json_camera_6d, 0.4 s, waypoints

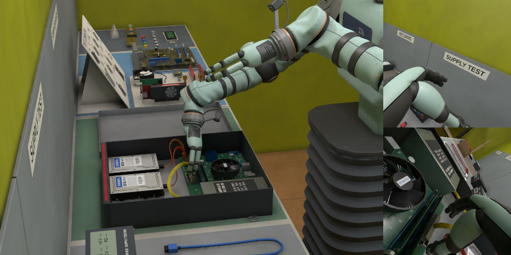R -1 109 1805, -18 92 35, 7 37 -93, 63, tips 13 2 105, 18 77 105, 3 77 105. L 54 -120 1263, -81 29 51, 41 -35 84, 81, tips 13 10 103, 18 -89 104, 3 -89 105. Base. Camera 898, -2 -91 -41
{"right": {"position": [-0.001, 0.109, 1.805], "rotation": [0.982, 0.139, 0.127, 0.067, 0.370, -0.926], "gripper": 0.063, "thumb": [0.013, 0.002, 0.105], "index": [0.018, 0.077, 0.105], "middle": [0.003, 0.077, 0.105]}, "left": {"position": [0.054, -0.120, 1.263], "rotation": [-0.423, -0.891, -0.163, 0.409, -0.348, 0.844], "gripper": 0.081, "thumb": [0.013, 0.010, 0.103], "index": [0.018, -0.089, 0.104], "middle": [0.003, -0.089, 0.105]}, "base": [0.000, 0.000, 0.000]}

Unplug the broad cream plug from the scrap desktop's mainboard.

{"right": {"position": [0.001, 0.124, 1.811], "rotation": [0.982, 0.139, 0.126, 0.067, 0.370, -0.927], "gripper": 0.063, "thumb": [0.013, 0.001, 0.105], "index": [0.018, 0.078, 0.105], "middle": [0.004, 0.078, 0.105]}, "left": {"position": [0.054, -0.120, 1.263], "rotation": [-0.423, -0.891, -0.164, 0.409, -0.349, 0.843], "gripper": 0.081, "thumb": [0.013, 0.010, 0.103], "index": [0.018, -0.089, 0.104], "middle": [0.003, -0.089, 0.105]}, "base": [0.000, 0.000, 0.000]}
